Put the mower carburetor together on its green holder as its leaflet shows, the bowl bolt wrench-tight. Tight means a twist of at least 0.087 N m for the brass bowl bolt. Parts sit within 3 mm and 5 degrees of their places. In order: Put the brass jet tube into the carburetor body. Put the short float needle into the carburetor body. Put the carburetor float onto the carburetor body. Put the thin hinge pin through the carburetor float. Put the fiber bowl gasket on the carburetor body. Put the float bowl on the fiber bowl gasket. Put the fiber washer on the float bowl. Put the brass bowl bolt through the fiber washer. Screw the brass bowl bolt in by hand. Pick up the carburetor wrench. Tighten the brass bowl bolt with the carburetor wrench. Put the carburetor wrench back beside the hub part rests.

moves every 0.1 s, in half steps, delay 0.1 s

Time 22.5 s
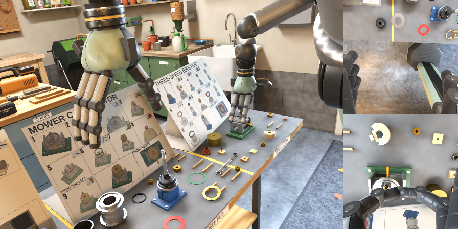C523 R560608502499600498441497419000t500490629i523589640m500506630r477589640e629508509 L477547361501600499567500574126t500576645i523426647m500426647r477426647e520464299

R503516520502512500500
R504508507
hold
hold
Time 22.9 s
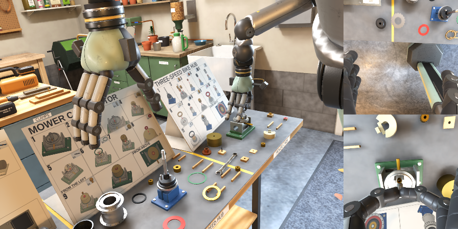C523 R560611507499600498435498424000t500490629i523589640m500506630r477589640e629510509 L477547361501600499568500574126t500576645i523426647m500426647r477426647e520464299

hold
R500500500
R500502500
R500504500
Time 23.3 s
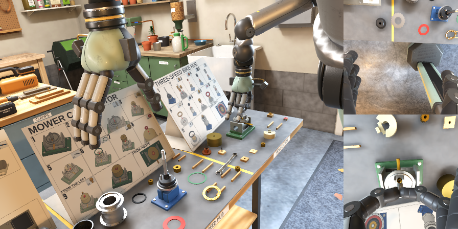C523 R560611507499600499435498424000t500490629i523589640m500506630r477589640e628510509 L477547361501600499568500574126t500576645i523426647m500426647r477426647e520464299

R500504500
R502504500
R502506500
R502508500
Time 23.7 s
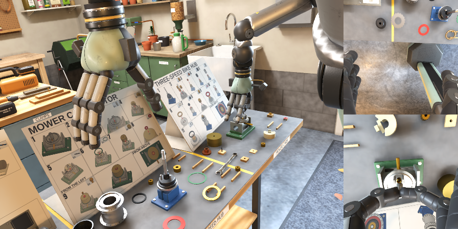C523 R560612507499600499435498424000t500490629i523589640m500506630r477589640e628511509 L477547361501600499568500574126t500576645i523426647m500426647r477426647e520464299

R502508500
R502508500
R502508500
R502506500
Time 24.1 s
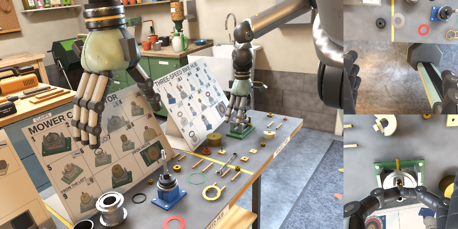C523 R560614507499600498435498424000t500490629i523589640m500506630r477589640e627512510 L477547361501600499568500574126t500576645i523426647m500426647r477426647e520464299

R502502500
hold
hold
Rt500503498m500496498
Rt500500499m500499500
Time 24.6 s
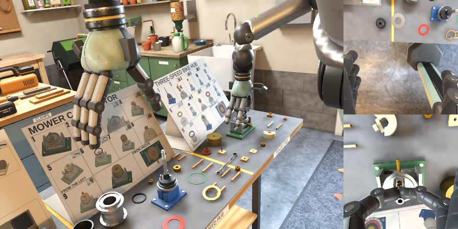C523 R560615507499600499435498424000t500490629i523589640m500506630r477589640e627512510 L477547361501600499568500574126t500576645i523426647m500426647r477426647e520464299

Rt500499500m500501500
hold
Rt500497500i500503498m500504500r500503498
Rt500496500i500504497m500505500r500504497
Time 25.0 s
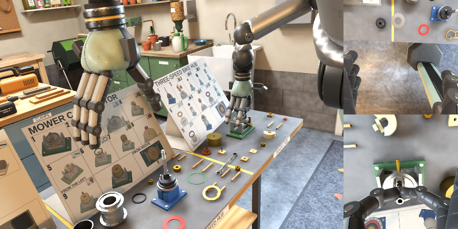C523 R560615507499600499435498424000t500489629i523589640m500507631r477589640e627512510 L477547361501600499568500574126t500576645i523426647m500426647r477426647e520464299

Rt500492501i500507495m500508500r500507495
Rt500495500i500505496r500505496
Rt500498500
Ri500505495r500505495
